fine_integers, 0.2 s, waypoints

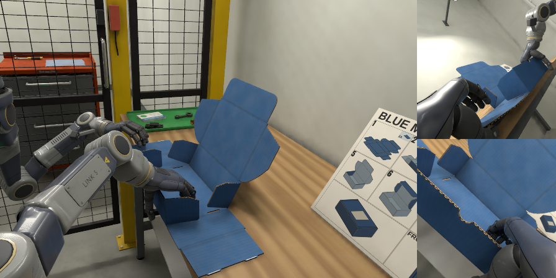R 527 -57 862, 12 4 -99, 92 38 12, 76, tips 15 2 124, 21 93 125, 4 92 125, -12 92 122, -27 93 108. L 459 252 877, 60 -56 -57, -42 39 -82, 42, tips 15 -18 125, 21 -75 126, 4 -75 126, -13 -76 122, -27 -78 109. Base. Camera 453 -671 1321, 24 88 -40, 97 -24 6
52720,-5730,86163,17045,25445,1487,7582,1474,157,12429,2128,9252,12537,392,9225,12523,-1249,9245,12164,-2697,9263,10792,45862,25186,87728,-9923,22987,-11960,4181,1512,-1824,12458,2102,-7504,12554,388,-7506,12551,-1264,-7550,12192,-2720,-7809,10926,0,0,0

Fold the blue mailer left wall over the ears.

52477,-5890,84778,17284,25761,881,7535,1456,165,12432,2134,9258,12535,479,9116,12720,-1245,9266,12162,-2716,9433,10784,46520,24892,91306,-8966,23566,-12380,4142,1489,-1827,12459,2105,-7513,12554,389,-7502,12555,-1268,-7611,12188,-2725,-7840,10931,3,-1,-1
